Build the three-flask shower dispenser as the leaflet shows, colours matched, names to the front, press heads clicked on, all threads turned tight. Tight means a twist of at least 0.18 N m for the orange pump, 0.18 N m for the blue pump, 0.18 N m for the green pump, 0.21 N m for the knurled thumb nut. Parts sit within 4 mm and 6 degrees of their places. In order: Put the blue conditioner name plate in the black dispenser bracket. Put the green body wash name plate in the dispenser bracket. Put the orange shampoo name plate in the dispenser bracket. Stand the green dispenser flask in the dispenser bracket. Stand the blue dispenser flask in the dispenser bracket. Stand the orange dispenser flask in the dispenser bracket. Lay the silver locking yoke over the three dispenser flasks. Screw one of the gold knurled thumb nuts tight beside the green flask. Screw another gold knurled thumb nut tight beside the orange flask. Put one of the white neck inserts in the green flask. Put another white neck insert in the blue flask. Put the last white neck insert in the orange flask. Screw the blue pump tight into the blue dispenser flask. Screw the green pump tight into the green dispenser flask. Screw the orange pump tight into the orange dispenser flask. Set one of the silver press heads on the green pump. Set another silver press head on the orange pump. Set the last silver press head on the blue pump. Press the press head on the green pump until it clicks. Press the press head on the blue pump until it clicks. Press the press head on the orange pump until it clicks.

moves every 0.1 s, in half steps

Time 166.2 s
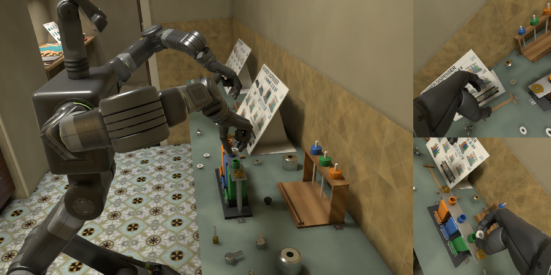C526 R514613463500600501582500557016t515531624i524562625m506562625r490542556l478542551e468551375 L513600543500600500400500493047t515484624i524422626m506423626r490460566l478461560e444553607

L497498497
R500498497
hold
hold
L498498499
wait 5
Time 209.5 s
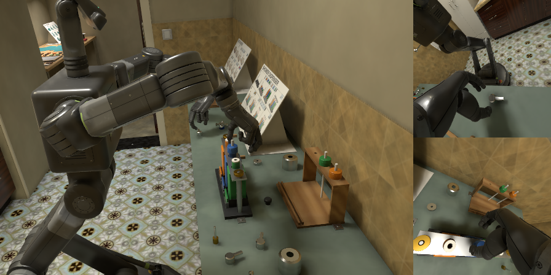C526 R522621482481598505595520475050t522511625i524577625m507577626r490540566l478539559e487546411 L484649593500600500577500564046t515483624i524423626m506423625r490460566l479461560e435577616

R517504473t496510499
R510504469t493509499
R497502466t490505500
R485502465t488501500
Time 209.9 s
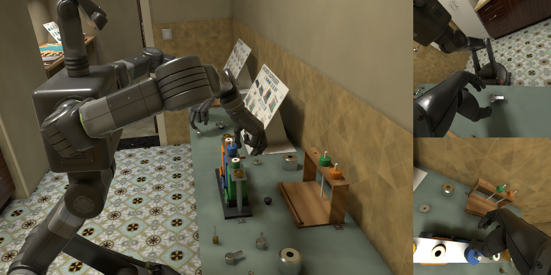C526 R525622478481598505595520474039t525523623i524577625m507577626r490540566l478539559e486547407 L484649593500600500577500564046t515483624i524423626m506423625r490460566l479461560e435577616

R473498473t488496500
R466494488t492493500
R469492506t495492501
R476494519t501494501
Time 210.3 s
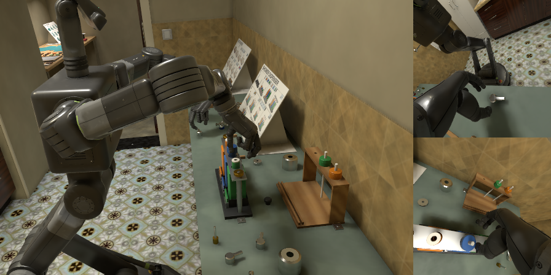C526 R519621474481598505595519475041t511520623i524577625m507577626r490540566l478539559e484546404 L484649593500600500577500563046t515483624i524423626m506423625r490460566l479461560e435577616

R488496524t504496501
R498498524t506498501
R507498523t508500501
R514500521t510503500
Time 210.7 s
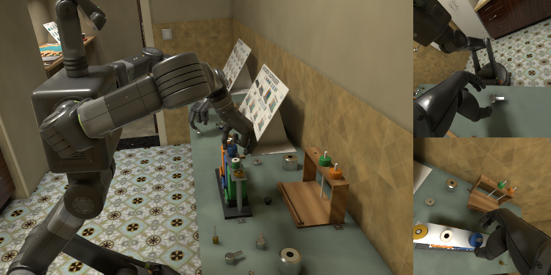C526 R517621479481598505595520475051t509511625i524577625m507577626r490540566l478539559e486546408 L484649593500600500577500563046t515483624i524423626m506423625r490460566l479461560e435578616

R523500513t510506500
R527502504t507509499
R529504493t504510499
R525504482t500511499
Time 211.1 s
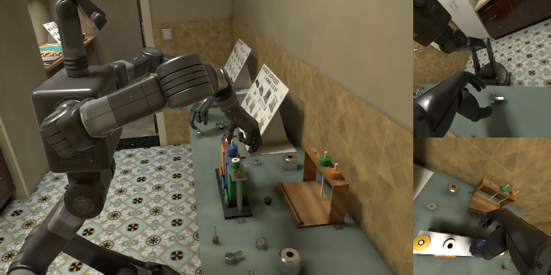C526 R522622482481598505595520475050t522512624i524577625m507577626r490540566l478539559e487547411 L484649593500600500577500564046t515483624i524423626m506423625r490460566l479461560e435577616

R517504473t497510499
R508502468t494507500
R496502463t491504500
R485502465t489500500
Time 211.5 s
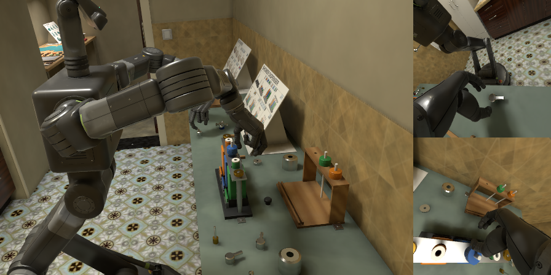C526 R524622477481598505595519475036t523526623i524577625m507577626r490540566l478539559e486548407 L484649593500600500577500563046t515483624i524423626m506423625r490460566l479461560e435577616

R473500473t489495501
R467496486t491492501e492488491
R468494505t495490501
R475492518t498492500
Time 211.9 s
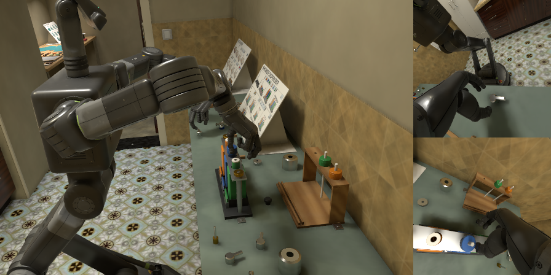C526 R519622474481598505595519475041t511521624i524577625m507577626r490540566l478539559e485546404 L484649593500600500577500563046t515483624i524423626m506423625r490460566l479461560e435577616

R487496523t501494500
R498498524t504496501
R507500523t506499501
R515500520t508502501
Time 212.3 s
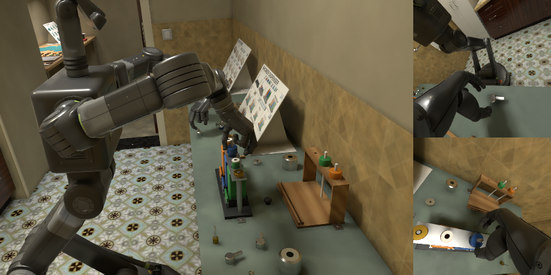C526 R517622479481598505595520475051t508511624i524577625m507577626r490540566l478539559e486546409 L484649593500600500577500563046t515483624i524423626m506423625r490460566l479461560e435577616

R521500512t509505500
R526502503t508509500
R528504491t505511500
R527504483t502513499
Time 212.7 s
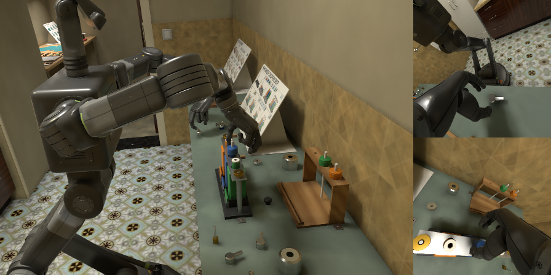C526 R522622482481598505595520475053t520509625i524577625m507577626r490540566l478539559e487547411 L484649593500600500577500564046t515483624i524423626m506423625r490460566l479461560e435577616

R520504472t498514499
R509502466t495511499
R498502462t492507499
R485502465t489502500
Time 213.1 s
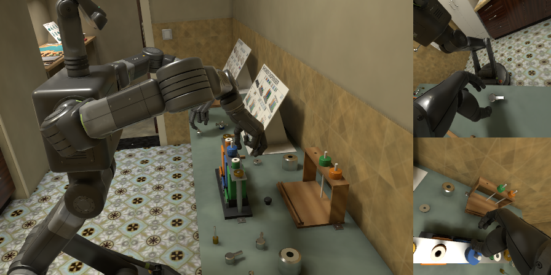C526 R525623478481598505595520475038t524524624i524577625m507577626r490540566l478539559e486548407 L484649593500600500577500563046t515483624i524423626m506423625r490460566l479461560e435577616

R473498473t489497500
R466494488t492494501
R469492506t495492501
R478492518t500493501
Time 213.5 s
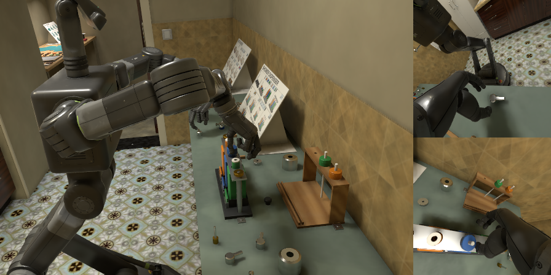C526 R519622473481598505595519475039t511523624i524577625m507577626r490540566l478539559e485547404 L484649593500600500577500563046t515483624i524423626m506423625r490460566l479461560e435577616

R489496522t504495501
R498498524t507496501e506494528
Rt509498500
R502496507t511501500
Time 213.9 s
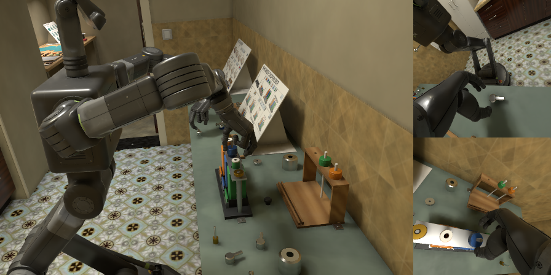C526 R517622478481598505595520475050t510512624i524577625m507577626r490540566l478539559e486546408 L484649593500600500577500563046t515483624i524423626m506423625r490460566l479461560e435577616

Rt510504500
Rt508507500
Rt506508500
R510498503t504510500
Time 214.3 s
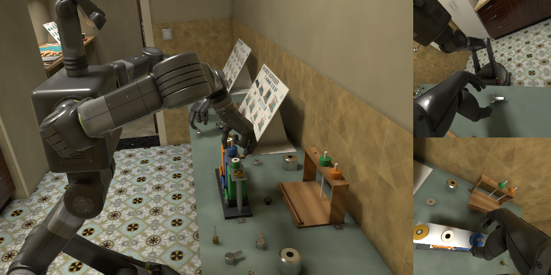C526 R517622479481598505595520475051t517511625i524577625m507577626r490540566l478539559e486546408 L484649593500600500577500564046t515483624i524423626m506423625r490460566l479461560e435577616

R523500516t503510499
R521500525t501511499
R506498528t499512499
R480496512t497507499
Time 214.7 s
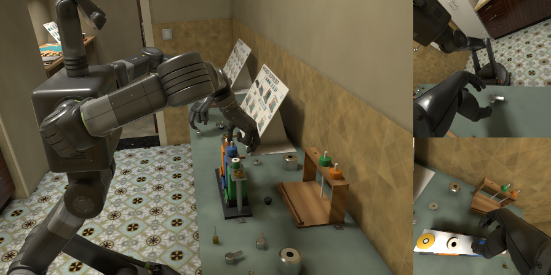C526 R520622484481598505595520475041t519520624i524577625m507577626r490540566l478539559e487547413 L484649593500600500577500563046t515483624i524423626m506423625r490460566l479461560e435577616

R455490486t496498500
R459490462t497495501
R489498447
R521506455
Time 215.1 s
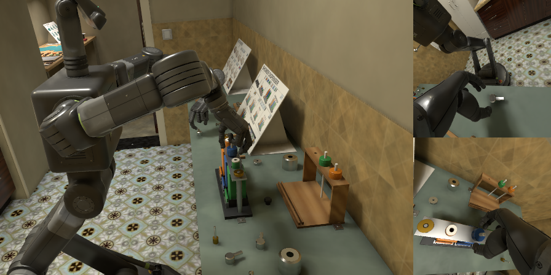C526 R514621478482598505595519475044t516518624i524577625m507577626r490540566l478539559e485545407 L484649593500600500577500563046t515483624i524423626m506423625r490460566l479461560e435577616

R540510479t499499500
R542508508
R533502532
R515498545t507512500e511496547
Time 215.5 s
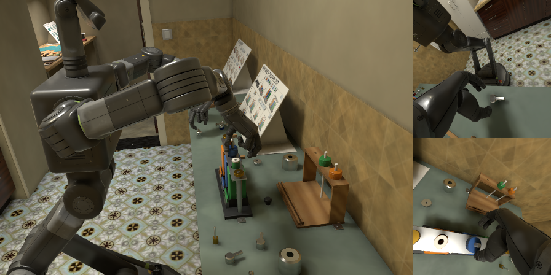C526 R520623477480598505595520475057t506505624i524577625m507577626r490540566l478539559e487548408 L484649593500600500577500563046t515483624i524423626m506423625r490460566l479461560e435577616

R496494549t514518501
R477488528t515522500
R454488493t507515499
R458492463t500501500
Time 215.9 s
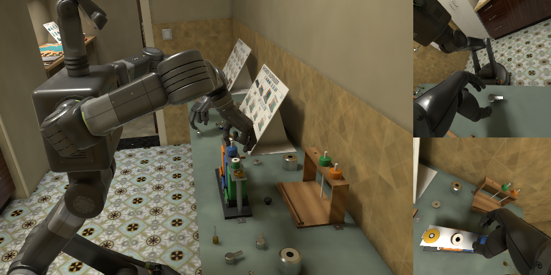C526 R517622485481598505595519475041t518521624i524577625m507577626r490540566l478539559e487545412 L484649594500600500577500564046t515483624i524423626m506423625r490460566l479461560e435577616

R486498445t497495501
R518504453
R540508479t498496500
R544508510
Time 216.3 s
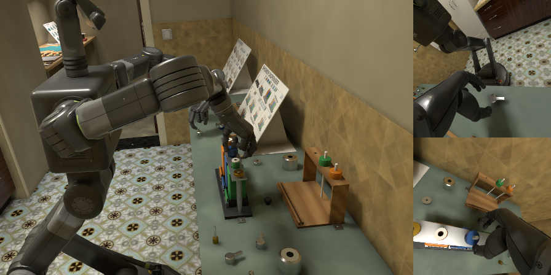C526 R518622475481598505595520475049t514512625i524577625m507577626r490540566l478539559e485547405 L484649593500600500577500563046t515483624i524423626m506423625r490460566l479461560e435577616

R532502534
R515498545t506512500
R495492550t514517501
R481492533499502492500t521520502
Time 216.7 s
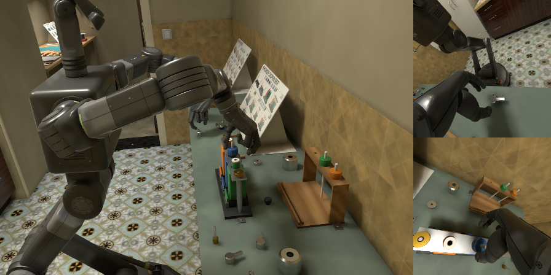C526 R520623481481598505595520476059t503503623i524577625m507577626r490540566l478539559e488548412 L484649593500600500577500563046t515483624i524423626m506423625r490460566l479461560e435577616

R467496496495502481500t513519500e490472510
R460496473495502475500t502503500e484466497
R466494472495500475500t497496500
R480496484497500482500t495494500
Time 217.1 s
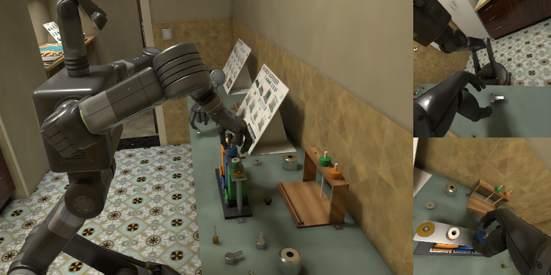C526 R514622481497600501597503474041t519521624i524577625m507577626r490540566l478539559e485542413 L484649593500600500577500564046t515483624i524423626m506423625r490460566l479461560e435577616

R491498495498500493500
Rt498498500
hold
hold
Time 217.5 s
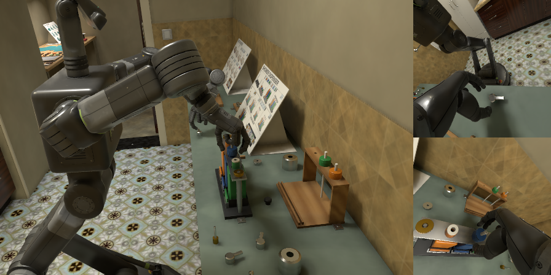C526 R513622480500600500597500474044t515517624i524577625m507577626r490540566l478539559e485541414 L484649593500600500577500564046t515483624i524423626m506423625r490460566l479461560e435577616

Rt500505500i500495500m499494500
Rt500511500i500489500m499488500
Rt500511500i500488500m500487500
Rt500510500i500490500m500494499
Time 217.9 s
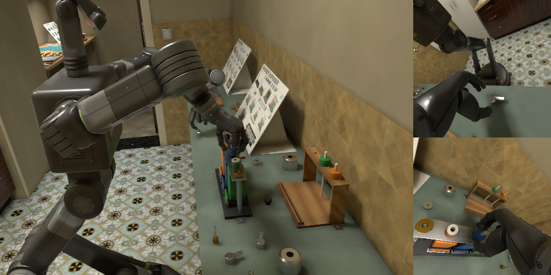C526 R513622480500600500597500474028t515525624i524568625m506568626r490540566l478539559e485541414 L484649593500600500577500563046t515483624i524423626m506423625r490460566l479461560e435577616

Rt500499500i500499500
Rt501513496i499495498m500493497r500500499l500500499
Rt503526491i498488496m499486495r500500497l501500497
Rt504536485i497483494m499482492
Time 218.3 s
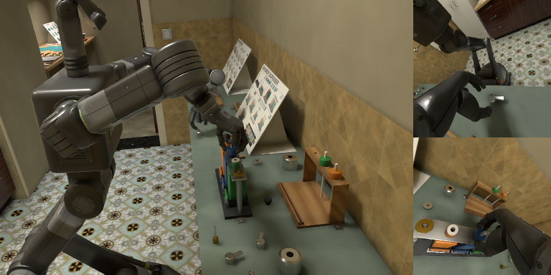C526 R513622480500600500597500474026t515526624i524566625m506567625r490540566l478539559e485541414 L484649593500600500577500564046t515483624i524423626m506423625r490460566l479461560e435577616

Rt504534486r500500497
Rt504534486i497482494m500482492r500500497l501500498
Rl501500498
Rt503534486r500500497l500500498
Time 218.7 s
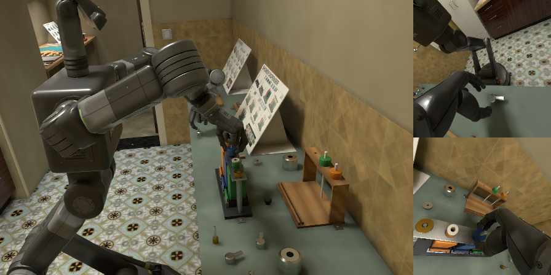C526 R513622480500600500597500474024t516527624i524566625m506566625r490540561l479539555e485541414 L484649593500600500577500563046t515483624i524423626m506423625r490460566l479461560e435577616

Rr500500497l500500498
hold
Rr500501497l500501498
hold
hold
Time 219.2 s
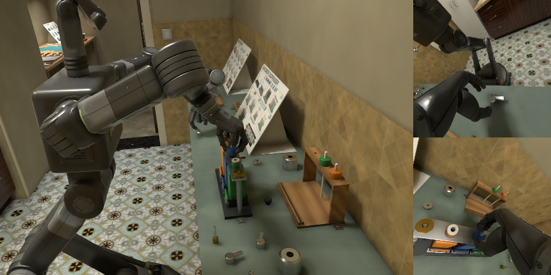C526 R513622480500600500597500474024t515527624i524566625m506566625r490541557l479540552e485541414 L484649593500600500577500563046t515483624i524423626m506423625r490460566l479461560e435577616

R500498497500516500500r500501499l500501499
R498498499500532500500
R497498500500540500500
R497498497500540500500r499501499l500501499
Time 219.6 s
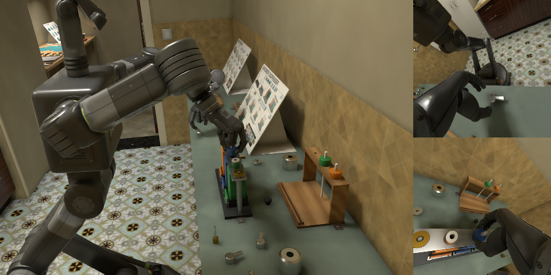C526 R513622480500600500588500453023t511527624i524565625m506567625r490541557l478541552e486542419 L484649593500600500577500564046t515483624i524423626m506423625r490460566l479461560e435577616

R497498497500540500500
R498498496500540500500t510534486r499501499
R497498495500540500500
R495498496500538500500t513534486m499480492r500501500
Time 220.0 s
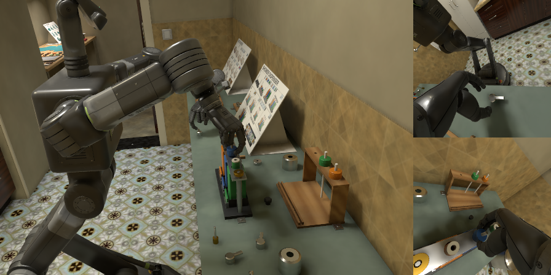C526 R513622480501600500571499430023t508528623i525564625m507567625r490542556l478542551e487543425 L484649593500600500577500563046t515483624i524423626m506423625r490460566l479461560e435577616

R495498496499530502500
R495498496499520502500t515534486
R497498497501490498500
Rt518534486m497479491
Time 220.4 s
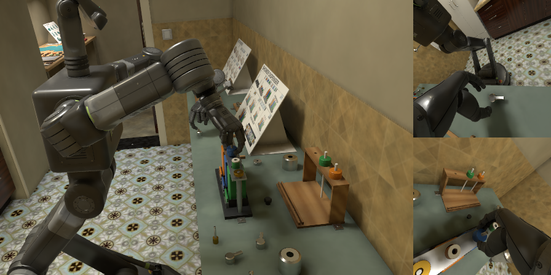C526 R513622480502600500569499427023t509528623i525564625m508567626r490543556l478542551e488543428 L484649593500600500577500563046t515483624i524423626m506423625r490460566l479461560e435577616

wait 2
Rt517535485
Rt509519495i498492497m499489496
Rt499500500i500499500m501500500
Rt500499500i500501500m500501500
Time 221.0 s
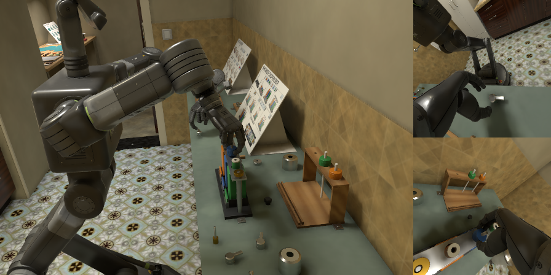C526 R513622480501600500569499428023t509527624i525564625m507567626r490543556l478542551e487543427 L484649593500600500577500564046t515483624i524423626m506423625r490460566l479461560e435577616

Rt501499500i500502500m500501500
Rt502499500i500502500m500502500
Rt501498500i500502500m500502500
Rt503492500i499509500m500508499r500499502l500498503
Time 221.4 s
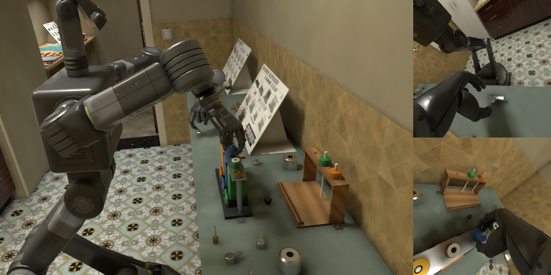C526 R513622480501600500569499427030t509524624i525568625m507570626r490543556l478542551e487543427 L484649593500600500577500563046t515483624i524423626m506423625r490460566l479461560e435577616

Rt504490500i499512500r500498506l500499503
Rt505493500i499509500r500499505l501498506
Ri499503500m499502500r500499503l501500504
Rt502500500r500500502l500500503
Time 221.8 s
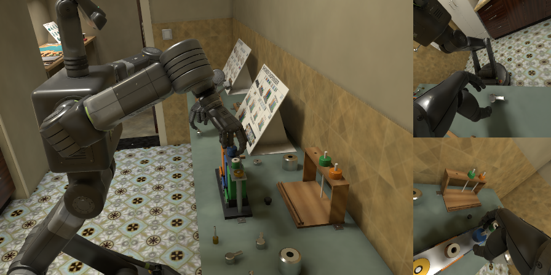C526 R513622480501600500569499427046t514516624i524577625m506577625r490541562l478540557e487543427 L484649593500600500577500563046t515483624i524423626m506423625r490460566l479461560e435577616

Rr500500502l500500502
Rt501501501r500500502
Rr500500502
Rr500500502l501500501
Rr500500502
hold
R500488497r500499501l500499501
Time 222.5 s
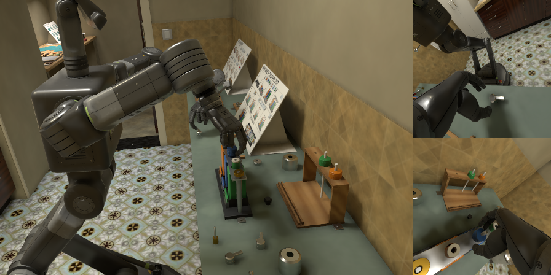C526 R513622480501600500569499427045t515517625i524577625m506577625r490541565l479540559e487543427 L484649593500600500577500563046t515483624i524423626m506423625r490460566l479461560e435577616

R498470496
R500450497500498500500
R505434497500492500500
R524428489500484500500
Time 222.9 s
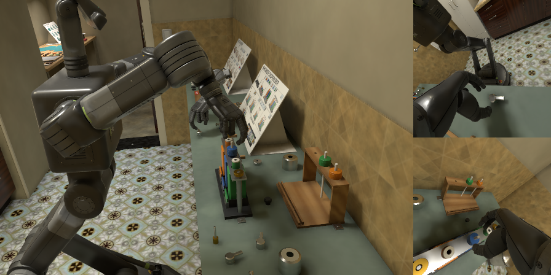C526 R515611480501600500572499430045t515517625i524577625m506577625r490540566l478539560e485539424 L484649593500600500577500563046t515483624i524423626m506423625r490460566l479461560e435577616

R549432481502474501500
R573450474502466501500
R588476468500464500500
R593498468500464500500
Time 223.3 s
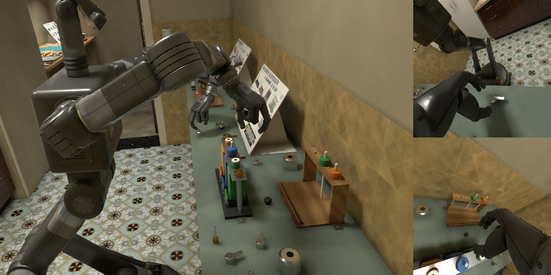C526 R531602474500600500586500450045t515517625i524577625m506577625r490540566l478539560e483538414 L484649593500600500577500563046t515483624i524423626m506423625r490460566l479461560e435577616

R596510467500464500500
R596514467500464500500e507528472
R593516468500464500500
R593516468501464498500
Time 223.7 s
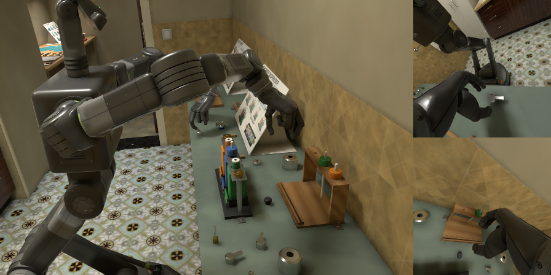C526 R552605468499600500597501475045t515517625i524577625m506577625r490540566l478539560e485544408 L484649593500600500577500564046t515483624i524423626m506423625r490460566l479461560e435578616

R593518468501464498500
R591518468501464498500
R588518471501466498500
R574522475500472497500
